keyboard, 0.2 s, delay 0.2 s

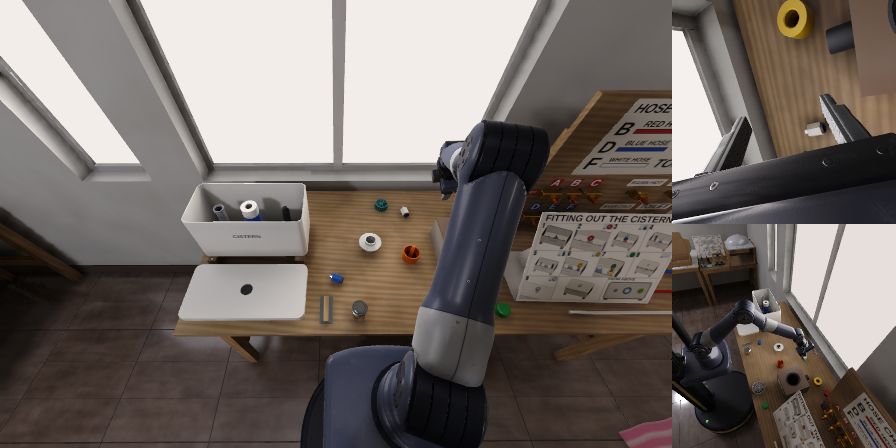R 374 609 669, 24 88 41, 4 41 -91, 77. Base. Camera 802, 0 78 63, 100 0 0

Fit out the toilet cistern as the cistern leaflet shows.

> d43 f17 w8 k7 q16 l5
